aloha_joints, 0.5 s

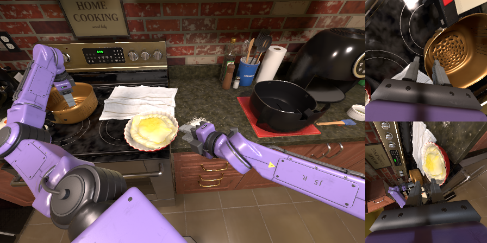R joints 101 9 83 108 55 27 123, 361 256 196, 11 88 -45, -3 -45 -89, 26. L joints 112 109 93 64 13 133 74, 182 818 150, -10 15 -98, 11 99 14, 36. Torso joints 783. Camera 110 53 585, 52 45 -72, 65 -76 0
[1.959, 1.899, 1.622, 1.113, 0.227, 2.325, 1.295, 0.38, 1.765, 0.149, 1.445, 1.886, 0.968, 0.476, 2.146, 0.28, 0.783]

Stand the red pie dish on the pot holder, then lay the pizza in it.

[2.059, 1.924, 1.460, 1.126, 0.296, 2.220, 1.438, 0.38, 1.765, 0.148, 1.444, 1.884, 0.970, 0.475, 2.144, 0.28, 0.783]
